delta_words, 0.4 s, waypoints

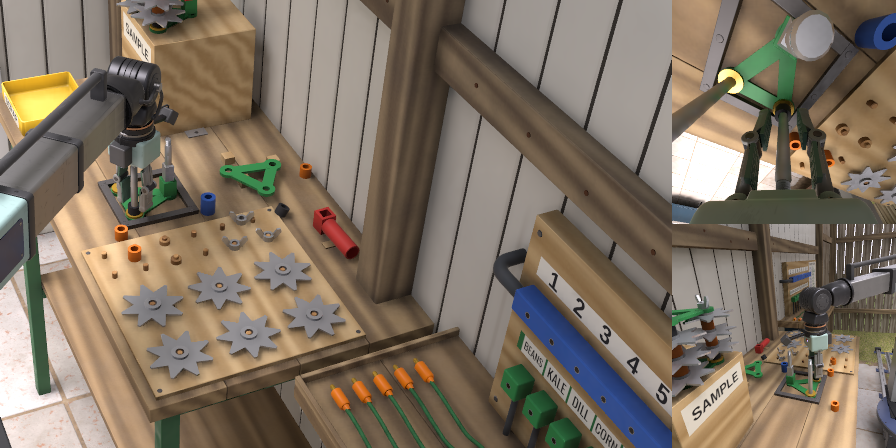R -232 1171 1525, 0 100 -1, 88 0 -48, 32. Base. Camera 1184, 6 62 79, 100 -10 0

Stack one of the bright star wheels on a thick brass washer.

R up 13 close 1 B500500500
